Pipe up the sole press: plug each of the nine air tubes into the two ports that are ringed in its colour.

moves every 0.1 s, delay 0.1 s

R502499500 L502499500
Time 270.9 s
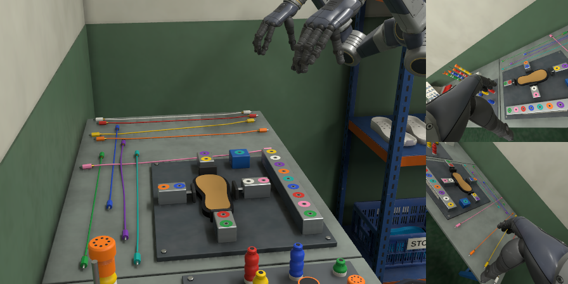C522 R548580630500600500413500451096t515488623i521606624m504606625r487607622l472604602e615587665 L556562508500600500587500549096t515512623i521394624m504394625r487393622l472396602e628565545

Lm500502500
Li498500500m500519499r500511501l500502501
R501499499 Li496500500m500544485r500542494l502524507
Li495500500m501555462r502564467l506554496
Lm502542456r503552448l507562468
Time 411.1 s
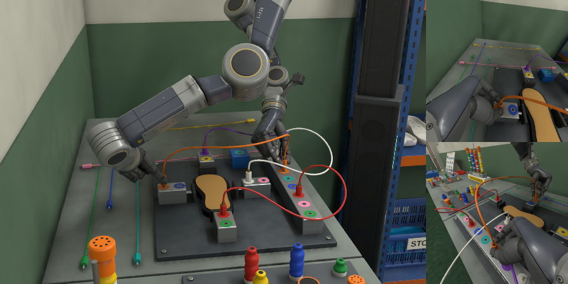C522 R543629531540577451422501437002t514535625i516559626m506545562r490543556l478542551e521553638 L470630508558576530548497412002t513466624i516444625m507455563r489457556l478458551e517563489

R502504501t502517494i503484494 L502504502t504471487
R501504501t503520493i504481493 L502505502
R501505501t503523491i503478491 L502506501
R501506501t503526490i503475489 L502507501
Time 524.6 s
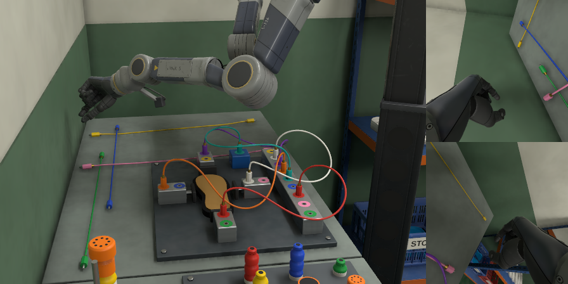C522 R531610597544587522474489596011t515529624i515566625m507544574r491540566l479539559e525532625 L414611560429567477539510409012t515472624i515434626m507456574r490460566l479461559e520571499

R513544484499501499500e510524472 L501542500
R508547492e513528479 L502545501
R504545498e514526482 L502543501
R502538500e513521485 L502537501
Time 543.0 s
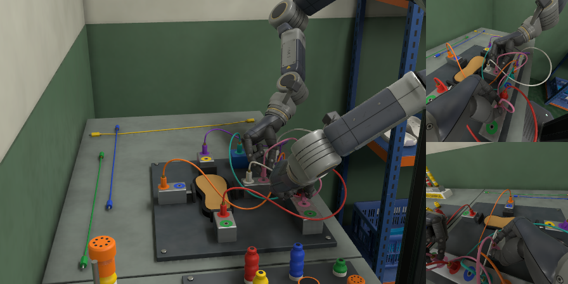C522 R530628519513574434401504485002t512535624i516559625m507545562r490543556l478542551e555558627 L549628488545578543575493434002t511466624i516442626m507455562r490457556l478458551e606544437

R501502501 L502502501
R501502501 L501502500
Rt501509497
Rt500510497i502490497 Lt502488496i501512496
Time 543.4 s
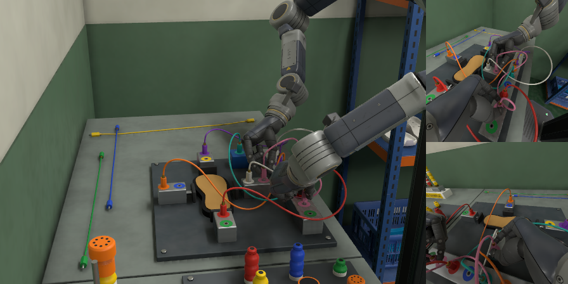C522 R530629519513574434401504485002t513535624i516559625m507545562r490543556l478542551e556559627 L549629488545579542575492434002t513465625i516442626m507455562r490457556l478458551e606544437

Rt500512496i502488496 Lt503486495i502514495
Rt501514495i502486495 Lt503484494i502516494
Rt501516494i502485494 Lt503482494i502518493
R502501500t503524491i504477490m500500501 L501501501t503484495i502516494
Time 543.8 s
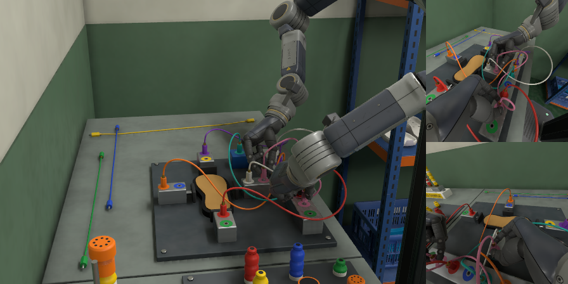C522 R530629519513574434401504485002t512535624i516558625m507545562r490543556l478542551e556559627 L549629488545579542575492434001t512465624i516442626m507455562r490457556l478458551e606544437

R502502500502500501500t505532485i506469484 L501502501t504479493i504520492
R502503500503500502500 L502503500t505475491i505524490
R502504500t505533485 L502504500t505472489i504527488
R502505501t507533485i505470484 L501504500t505470486i503530485
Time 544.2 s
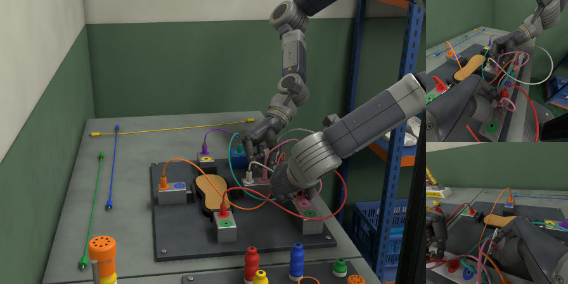C522 R530630519512575435401503485000t510536624i517557625m507545563r490543556l478542551e555558626 L549630488545579542575492434001t513464624i518442626m507455562r490457556l478458551e606545437

R501506501 L501505499t506467485i507533483
R501507501 L501505499t506466483i506534481
hold
Li506534482
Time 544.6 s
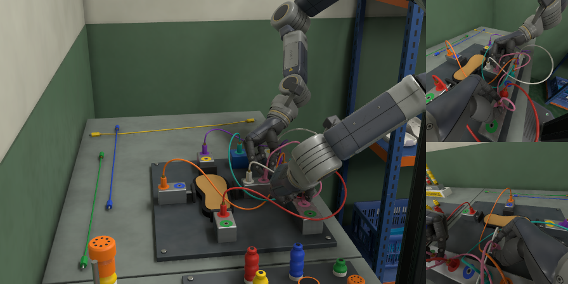C522 R531630519512575435401502485000t509536624i517556625m507545563r490543556l478542551e556559626 L549630488545578543575493434000t512464624i517443626m507455562r490457556l478458551e606545437

L502504500
Rt510533484i505471484 Le499500500
hold
hold
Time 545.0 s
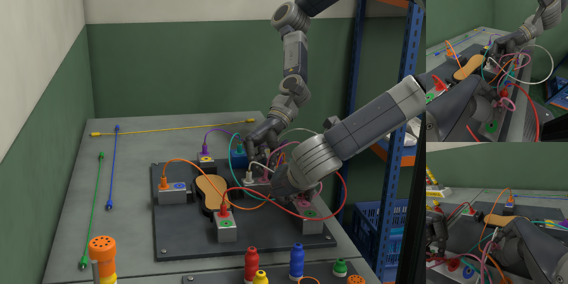C522 R531630519512575435401502485000t510536624i517556625m507545563r490543556l478542551e556559626 L550630488545578543575493434000t512464624i517442626m507455562r490457556l478458551e606545437

L501504499t507464482i506536479
Lt508463481i507538478
L501505499t508462480
L501505499
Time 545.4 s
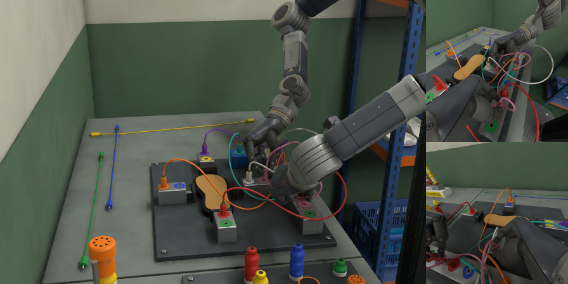C522 R530630519512575435401502485000t510536624i517556625m507545563r490543556l478542551e556559626 L549630488545578543575493434000t512464624i517443626m507455562r490457556l478458551e606545437

hold
hold
hold
Rt511533485 L501504499
hold
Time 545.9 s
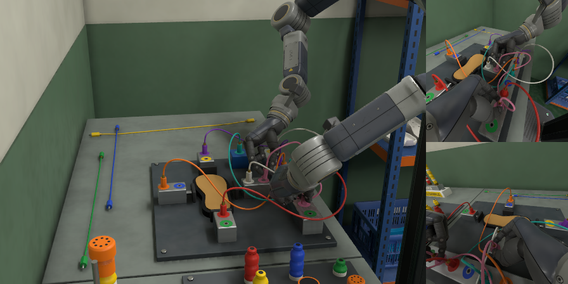C522 R530630519512575435401502485000t510536624i517556625m507545563r490543556l478542551e556559626 L549631488545578543575493434000t512464624i517442626m507455562r490457556l478458551e605545437

L501505499
R501506500
L502504499
hold
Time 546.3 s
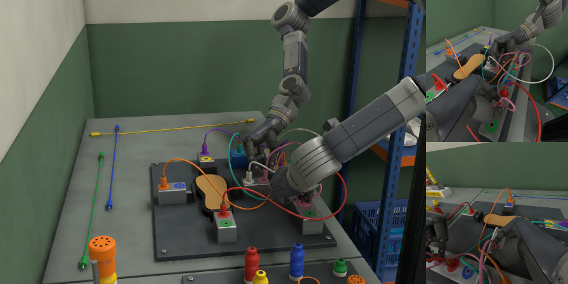C522 R530630519512575435401502485000t511535624i517556625m507545563r490543556l478542551e556559626 L549631488545578543575493434000t512464624i517443626m507455562r490457556l478458551e605546438

hold
R501504500500500500500t505518494i502485494e499500499
R501502501t499500500i500499500
R501501501t500499500i500501500
R501500500500500500500t500498500i500502500
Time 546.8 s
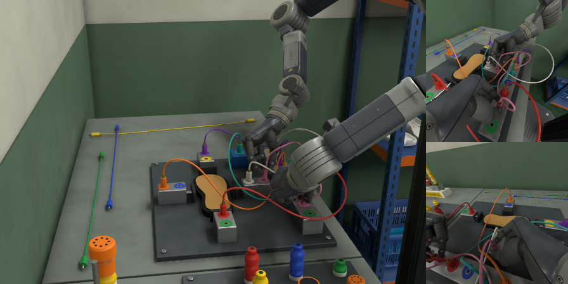C522 R530630519512575435401502485002t511535624i517557625m507545563r490543556l478542551e556559626 L549631488545578543575493434000t512464624i517442626m507455562r490457556l478458551e605546437

Rt500497499i499503499
Rt501494500i499506500m500500502r500499502l500499501
Rt503495500i499507500m500499506r500498504l501498505
Ri499504501m500499504r500499503l500498503
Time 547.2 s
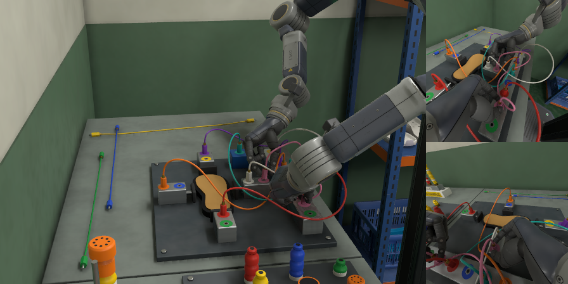C522 R530630519512575435401502485007t511531624i516561625m507545563r490543556l478542551e556559626 L549631488545578543575493434000t512464624i517442626m507455562r490457556l478458551e606546437

Rt502500500m500499507r500499506l501498505
Rt501500500l501499504
R501499501t502501500m500500506r500499506l501499505
R501496501500500499500t502507499i501493498m500500502r500500503l500500502
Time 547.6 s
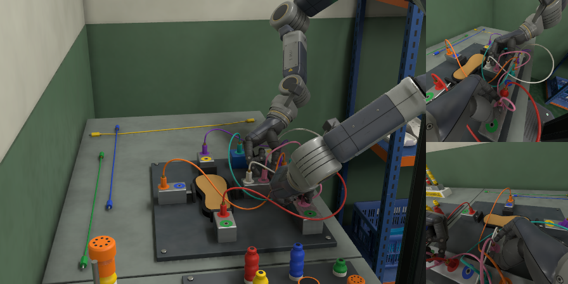C522 R530630519512575435401502485012t514528624i515566626m507544572r490541563l479539558e556559626 L549631488545578543575493434000t512464624i517442626m507455562r490457556l478458551e606546437

R501493501500500498500t501502501i500498500m500500502r500500502l500500501
R501492500499500498500t501507499i501491498m499500500r500500499
R502492500499500498500t499498500i499502500m500500501r500500501
Ri499502500
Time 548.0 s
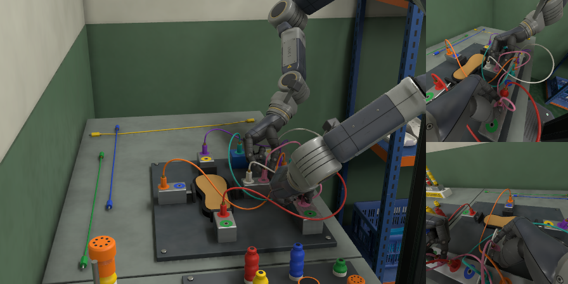C522 R530628519513574435401504485005t515532624i516561625m506544574r490540566l478539559e554557627 L549631488545578543575493434000t512464624i517442626m507455562r490457556l478458551e606546437

Rt499497501i499504501r500500501
hold
hold
Rt500505500i500496500
Rt500507500i500495500
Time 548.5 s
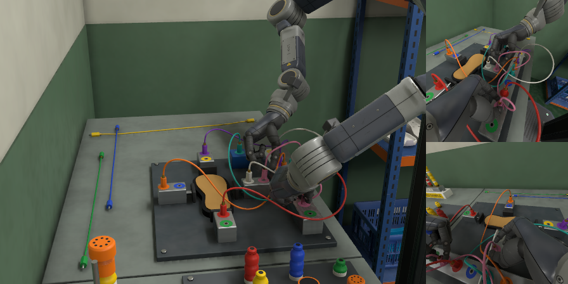C522 R531627519514574434401506485008t515530625i515563625m507544574r490540566l478539559e554556627 L549631488545578543575493434000t512464624i517442626m507455562r490457556l478458551e606546437

Ri500495500
Rt500502499i500497499
Rt501507498i501492498m500500498r500500498l500500499
Rm500500497r500500497l501500497
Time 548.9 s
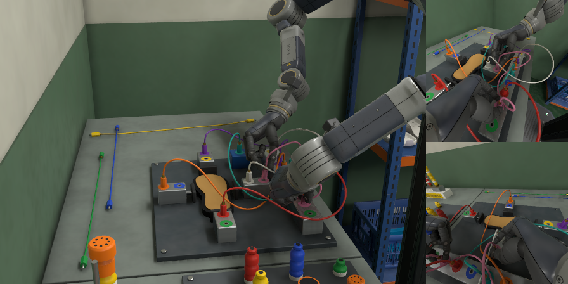C522 R531627519514574434401505485001t515536625i516560626m507544574r490540566l478539559e554556627 L549631488545578543575493434000t512464624i517442626m507455562r490457556l478458551e606546437

Rt501506499m500500497
Ri501494498m500500497r500500497
Rm500500497r500500497l500501498
Rm500500497
hold
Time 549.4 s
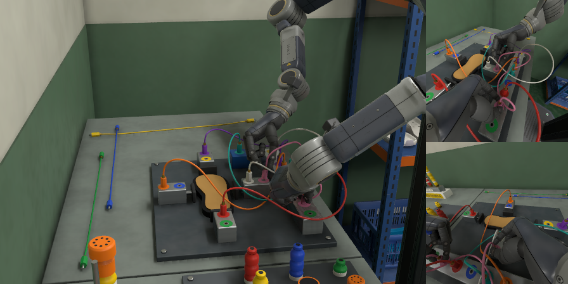C522 R531627519514574434401505485000t515537625i516558625m507544569r490540561l479540555e554556627 L549631488545578543575493434000t512464624i517442626m507455562r490457556l478458551e606546437

Rt501506498i501493498m500500497r500501498l500501498
R499500500t501507498
R498501500r500501498
R499503501i501493498m500500498r500501498
R501505501i501493498l500500499
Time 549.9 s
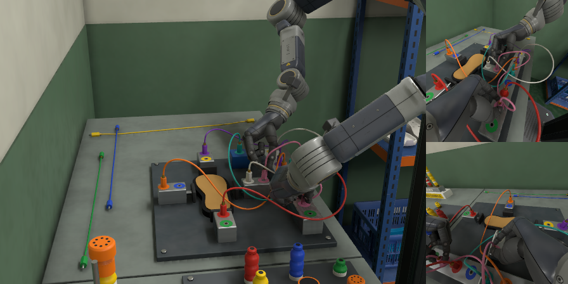C522 R530627519514574434401505485000t515537624i516557625m507544567r490541559l478541553e553556627 L549631488545578543575493434000t512464624i517442626m507455562r490457556l478458551e606546437

R501507502
R501508502t499508498
Rt499510497i501491497
Rt498511496m500501499r500501499
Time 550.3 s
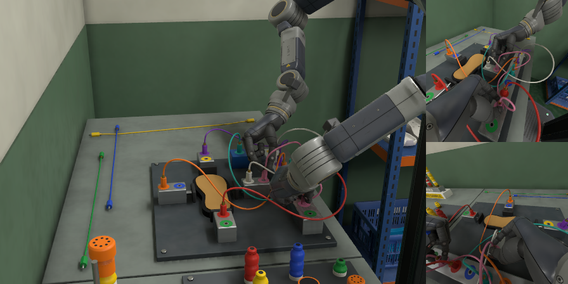C522 R530628519514574434401505485000t518536625i516557625m507544565r490542558l478541553e555557628 L549631488545578543575493434000t512463624i517442626m507455562r490457556l478458551e606546437

Rl500501499 L501504499500500500500
Rm500501498r499501498
Rt498512496i502489496
Lt509463480i507538477
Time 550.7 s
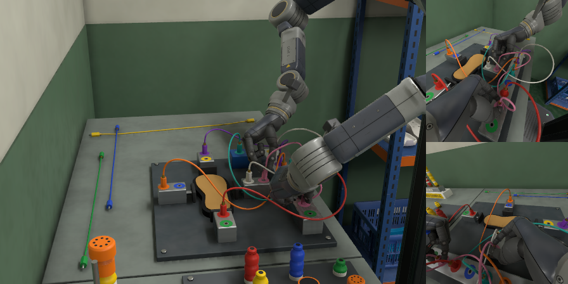C522 R530628519514574434401505485000t518536624i516557625m507545564r490543557l478542552e555557628 L549631488545578543575493434000t512464624i517442626m507455562r490457556l478458551e605546438

R500505500
R499505499
R499505499 L502504499
R499506500
hold
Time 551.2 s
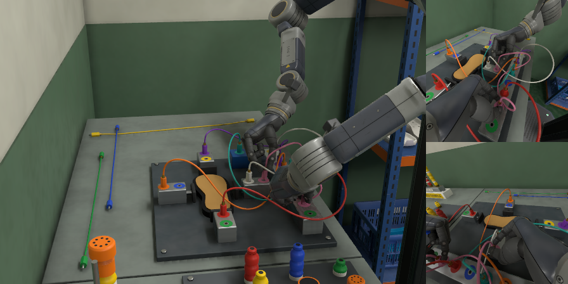C522 R530628519514574434401506485000t519536624i516557625m507545563r489543556l478542551e554557627 L549631488545578543575493434000t512463624i517442626m507455562r490457556l478458551e606546438

hold
R499505501
R498505501
hold
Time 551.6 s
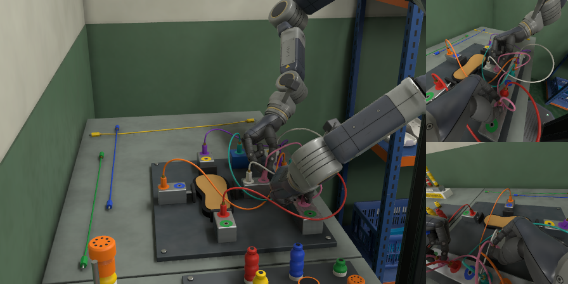C522 R530628519515573434401506485000t519536624i516557625m507545563r489543556l478542551e554557627 L549631488545578543575493434000t512463624i517442626m507455562r490457556l478458551e606546438

R498506500
hold
hold
hold
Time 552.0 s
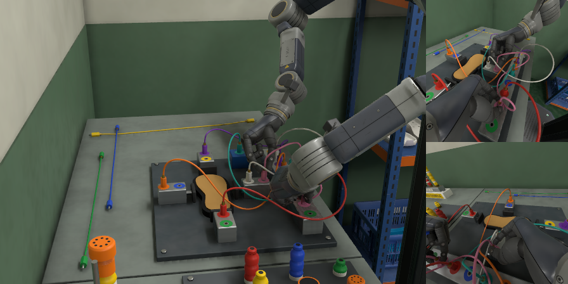C522 R529628519515573434401506484000t520536624i516557625m507545563r489543556l478542551e554557627 L549631488545578543575493434000t512463624i517442626m507455562r490457556l478458551e606546438

R499505502
R499506503
R499507502t495508498i500493498m500499501r500500501
Rm499499502r500499502l501499501
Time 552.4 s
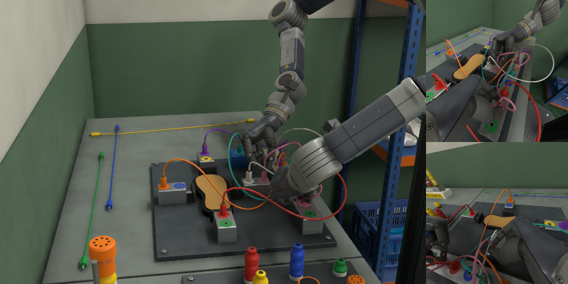C522 R529628519515573434401506484000t521536624i516557625m507545563r489543556l478542551e554557627 L549631488545578543575493434000t512463624i517442626m507455562r490457556l478458551e606546438

R499507501
Ri501493498m500500503r500499502l501499502
hold
hold
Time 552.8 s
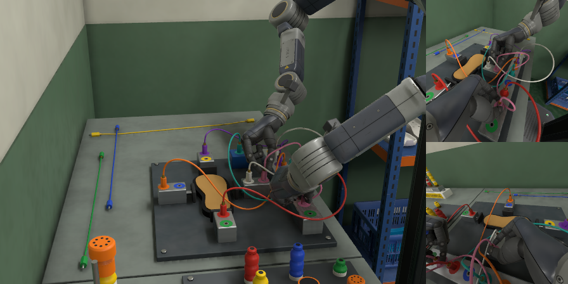C522 R529629519515573434401506484000t522536625i516557625m506544565r490542558l478541553e555557627 L549631488545578543575493435000t512463624i517442626m507455562r490457556l478458551e606546438

R499506502
R499506503
R499507503
R499508502
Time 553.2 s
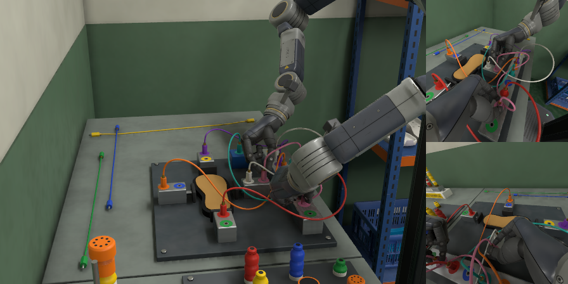C522 R529629519515573434401506484000t523536625i516557625m507545567r490542559l478541554e555557627 L549631488545578543575493435000t512463624i517442626m507455562r490457556l478458551e606546438

hold
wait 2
R498507502
hold
R498508502
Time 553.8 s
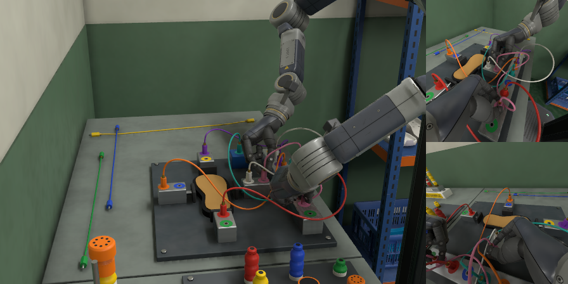C522 R529629520515573433401506484000t525536625i516556625m507545567r490542559l478541554e555558628 L549631488545578543575493435000t512463624i517442626m507455562r490457556l478458551e606546438

hold
hold
R500505501501500500500t492508498e499499498
R500502501500500500500t492505499i501498499m500499501r500500501l501500501e499499499
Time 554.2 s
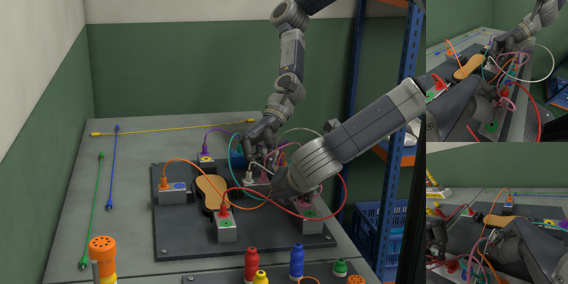C522 R529629520515573433401506484000t525536625i516556625m507545567r490542559l478541554e555558628 L549631488545578543575493435000t512463624i517442626m507455562r490457556l478458551e606546438

R500500500t491498500i500504500m500500502r501498503l501499504
Rt490493500i499508500m500498505r501497504l500499504
Rt491492499i499508500r500498504l500500503
R500500500t493493499i499507500m499499504l500500502
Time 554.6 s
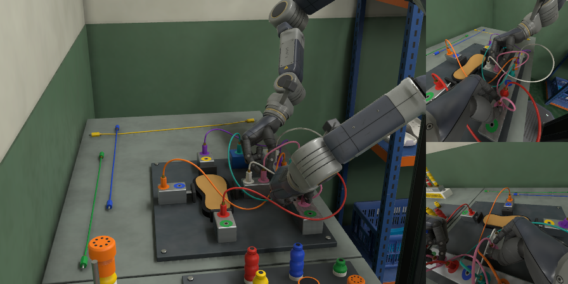C522 R529630520515573433401506484005t517532625i516561625m507543570r491539563l479540557e555557628 L549631488545578543575493434000t513464624i517443626m507455562r490457556l478458551e606546438

R501499500t498497499i499503500
Rm500501502r500501501
Rt501501500r500501501l500499501
Rm500501501r500501501
R501499500t501503501i500497500r500501501
R502496497501500500500t501502500
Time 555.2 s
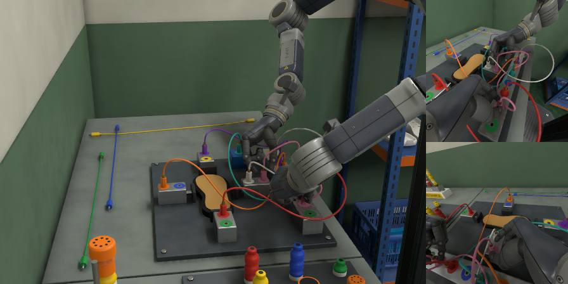C522 R529629520515573433401506484012t514528624i515566625m507543574r490540565l478539559e555557628 L549631488545578543575493434000t513464624i517443626m507455562r490457556l478458551e606546438

R503493495t500502500
R502495496501500501500t500503499i500496499
Rt500499500i500501500
Rt500503499i500496499
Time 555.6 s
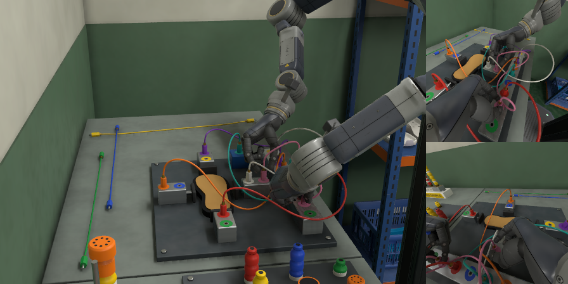C522 R530628518515574434401506484008t515531624i515563625m506544574r490540566l478539559e553556626 L549631488545578543575493434000t513464624i517443626m507455562r490457556l478458551e606546438

Rt501507498i501493498m500500497r500500497l501501498
Rt500501501i500499501m500499500r500500501l501500500
Rt500501501i500499501m500500501r500500501
Ri500500501
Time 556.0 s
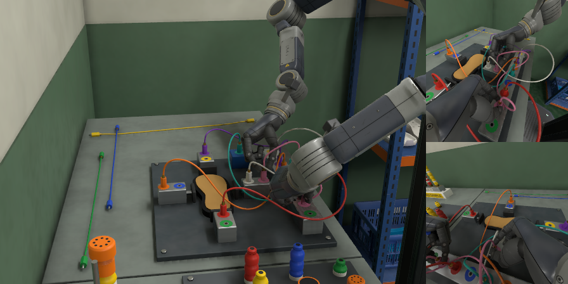C522 R530628518514574434401505484000t516535623i516558624m506544572r490540564l479539558e553556626 L549631488545578543575493434000t513464624i517443626m507455562r490457556l478458551e606546438

Rt500503500i500497500
Ri500497499
Rt500507498i501493498m500500498r500500498l500501498
Ri501493498m500500497r500500497l500500497
Rt500504499i500496499m500500497
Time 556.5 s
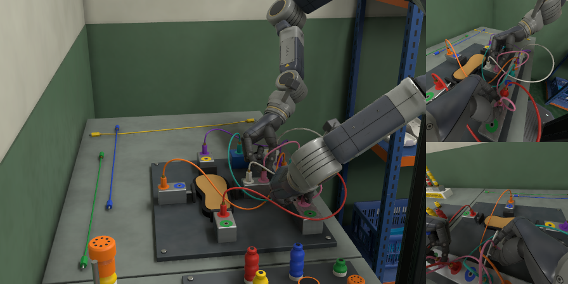C522 R530628518514574434401505484000t515537624i516556625m506544573r490540565l479539558e553556626 L549631488545578543575493434000t513464624i517443626m507455562r490457556l478458551e606546438

Rm500500497r500500497l500500498
Rm500500497r500500497l500501498
Rm500500497
Rm500500497r500501498l500501498
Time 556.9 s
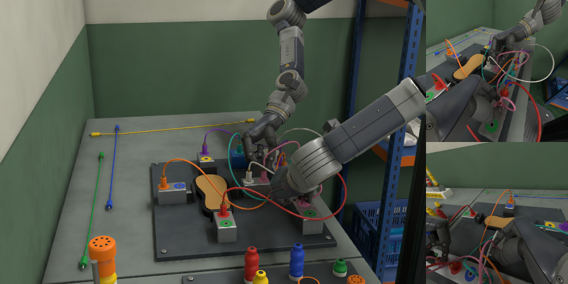C522 R530627518514574434401505484000t515537624i516556625m506544569r490540561l479540555e553556626 L549631488545578543575493434000t513464624i517443626m507455562r490457556l478458551e606546438

R502501501
R503502503
R504503503t500504499i501496499
R503505502t500505499i501495499m500500499r500501499
R503507501i501494498m500500498l500500499
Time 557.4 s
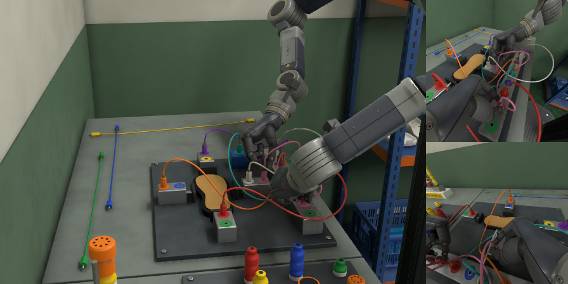C522 R530628519514574434401505484000t515537624i516556625m506544567r490541560l478540554e554556627 L549631488545578543575493434000t513464624i517443626m507455562r490457556l478458551e606546438

R503509501
Rt500507498i500494498
Rt500508497i501493498
Rt500509497i501492498r499500499l500501499
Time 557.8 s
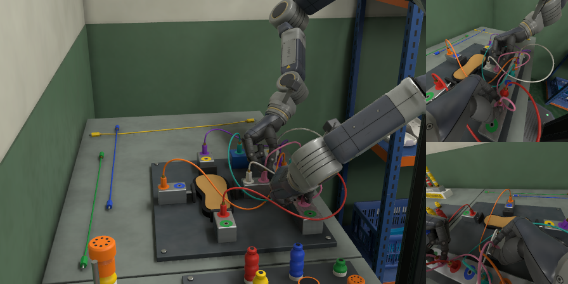C522 R530628519514574434401505484000t516537624i517555625m507544566r490542559l478540553e555558627 L549631488545578543575493434000t513464624i517442626m507455562r490457556l478458551e606546438

R503507501m500500499r499500498
Rt499506498i500495498r500500499
R502504501t499502499i499499499m500500502r500500501l501500501
R501501500500500500500t499496500i499505500m500500504r500500504l501498505
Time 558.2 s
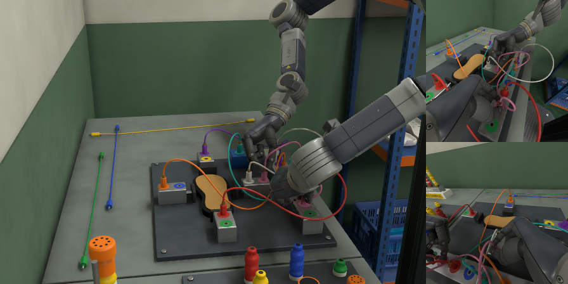C522 R530628519514574434401505485000t517537624i517555625m507544565r490542558l478541552e555558627 L549631488545578543575493434000t513464624i517443626m507455562r490457556l478458551e606546438

R501500500t499492501i498509501m500498506r500499504l500499503
Rt499492501i498510501m500500507r500497504l500499505
R501499500i498509500r500499504l500499504
Ri499503500m500500502r500499503l501499503
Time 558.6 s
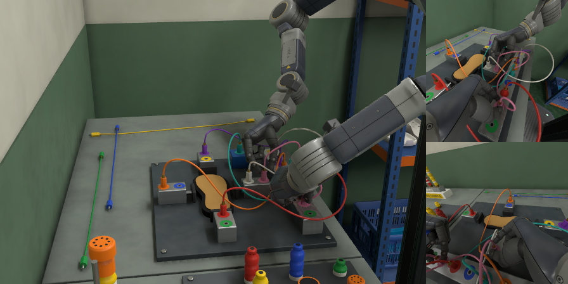C522 R530629519514574434401505485009t515530625i515564626m507543572r490540563l478540557e555558628 L549631488545578543575493434000t513464624i517443626m507455562r490457556l478458551e606546438

Rm500500501r500500502
Ri500499500r500500501
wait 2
R501501501r500500501 L502503500t505480493i503521491
R501501500 L501501501500500500500t500499500i500501500
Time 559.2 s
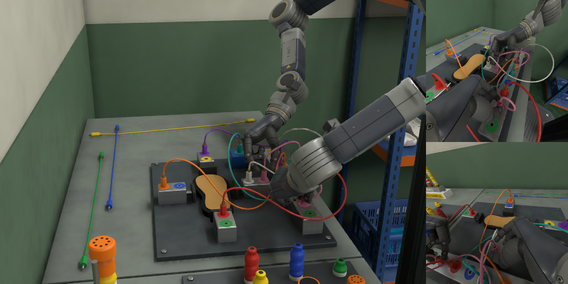C522 R530628519514574434401505484011t515528625i515565625m507544574r490540565l479539559e555558628 L549631488545578543575493434000t513464624i517443626m507455562r490457556l478458551e606546438

R501500500 L501500501t500501500i500498500
R501496502 L500498500t501502500i501497500
R500486511e492486510 L495488494t501503499i500497499
R499475518 L490475488t501507499i499493499m500500502r500501502l500501501e495484491
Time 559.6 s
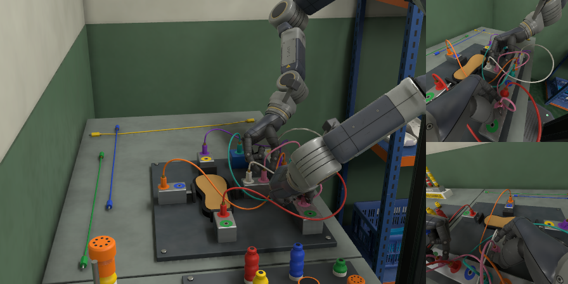C522 R530626520514574434401505484011t515528625i515565625m507544574r490540566l479539559e554555629 L548629487545578544575493434005t513467624i517439626m507455562r490457556l478458551e606545437

R499467517 L491464489t502505500i499494500m500503504r500504504l501503503e498477488
R500461510 L495456495i499497500m500500506r500501505l501502505e503475489
R500458505 L499451498m500500506r500501503e508472490
R501461502 L501452500m500500505r500500506e508471491
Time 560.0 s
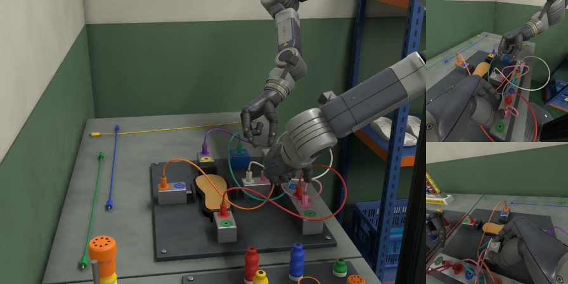C522 R529612525514574434401505485011t515528625i515565625m507544574r490540566l479539559e549546635 L545614483545578543575493434012t514472624i516434626m507456567r490459560l478461554e606537433

R502476500 L501470501m500500502l500499503
L501490501m500500502r500501504
Lm500500502r500500502l500500502
Lm500501503
